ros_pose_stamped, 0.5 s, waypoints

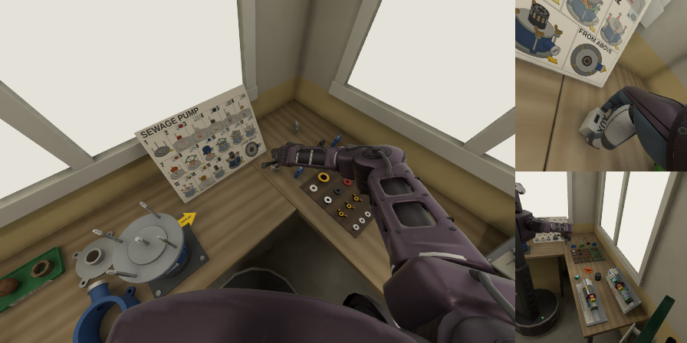R 592 -30 28, 0 0 -100, 97 22 0, 22, tips 13 13 104, 13 59 105, 5 37 61, -8 34 54, -18 33 49. Base. Camera 123 4 664, 56 5 -83, 8 -100 0
pose: {position: {x: 0.5918, y: -0.0295, z: 0.0283}, orientation: {x: -0.623, y: -0.782, z: 0.001, w: 0.001}}
gripper: {position: 0.0222}
thumb: {thumb_x: 0.0126, thumb_y: 0.0131, thumb_z: 0.1043}
index: {index_x: 0.0125, index_y: 0.0593, index_z: 0.1050}
middle: {middle_x: 0.0054, middle_y: 0.0366, middle_z: 0.0606}
ring: {ring_x: -0.0083, ring_y: 0.0336, ring_z: 0.0540}
little: {little_x: -0.0177, little_y: 0.0330, little_z: 0.0486}
base: {forward: 0.0000, left: 0.0000, turn_left: 0.000}

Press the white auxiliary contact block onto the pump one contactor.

pose: {position: {x: 0.5828, y: -0.0319, z: 0.0697}, orientation: {x: -0.623, y: -0.782, z: 0.002, w: -0.005}}
gripper: {position: 0.0074}
thumb: {thumb_x: 0.0136, thumb_y: 0.0271, thumb_z: 0.1023}
index: {index_x: 0.0145, index_y: 0.0473, index_z: 0.1030}
middle: {middle_x: 0.0054, middle_y: 0.0366, middle_z: 0.0560}
ring: {ring_x: -0.0083, ring_y: 0.0335, ring_z: 0.0505}
little: {little_x: -0.0176, little_y: 0.0330, little_z: 0.0459}
